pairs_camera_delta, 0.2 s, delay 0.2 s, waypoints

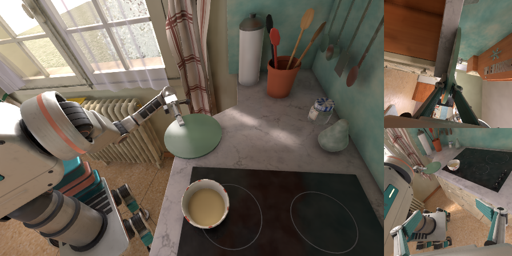R -449 329 176, 62 -1 79, 67 53 -52, 144. L -47 -17 809, 33 64 -69, -17 -68 -71, 7. Camera 556, -17 -68 -71

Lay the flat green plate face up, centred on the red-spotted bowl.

R: position x=+0 y=+0 z=+0 | L: position x=-1 y=-1 z=+0 rotation rx=-0.1 ry=+0.1 rz=+0.0 grip=-7
